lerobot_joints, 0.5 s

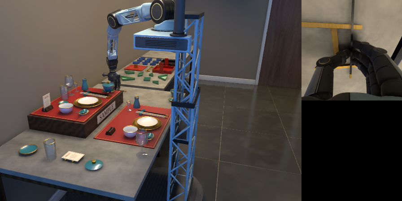R joints 32 94 -17 57 23 25 37, 634 -552 26, 1 -16 -99, 3 -99 16, 2, tips 0 -15 175, 30 10 178, 0 11 178, -30 11 178. Torso joints 904. Base. Camera -301 1575 826, 25 -90 -37, -96 -27 2
{"j1.pos": 32.3, "j2.pos": 94.2, "j3.pos": -17.5, "j4.pos": 57.2, "j5.pos": 23.2, "j6.pos": 25.0, "j7.pos": 36.9, "grip.pos": 1, "thumb_x.pos": 0.0, "thumb_y.pos": -14.6, "thumb_z.pos": 175.1, "index_x.pos": 30.3, "index_y.pos": 9.9, "index_z.pos": 178.2, "middle_x.pos": 0.0, "middle_y.pos": 10.7, "middle_z.pos": 177.8, "ring_x.pos": -30.3, "ring_y.pos": 11.4, "ring_z.pos": 177.8, "t1.pos": 904.3, "forward.pos": 0.0, "left.pos": 0.0, "turn_left.pos": 0.0}

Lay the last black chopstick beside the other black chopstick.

{"j1.pos": 36.0, "j2.pos": 85.7, "j3.pos": -12.6, "j4.pos": 71.9, "j5.pos": 22.8, "j6.pos": 19.6, "j7.pos": 30.2, "grip.pos": 0, "thumb_x.pos": 0.0, "thumb_y.pos": -8.0, "thumb_z.pos": 172.4, "index_x.pos": 30.3, "index_y.pos": 7.3, "index_z.pos": 177.1, "middle_x.pos": 0.0, "middle_y.pos": 8.5, "middle_z.pos": 176.8, "ring_x.pos": -30.3, "ring_y.pos": 9.0, "ring_z.pos": 176.7, "t1.pos": 904.3, "forward.pos": 0.0, "left.pos": 0.0, "turn_left.pos": 0.0}
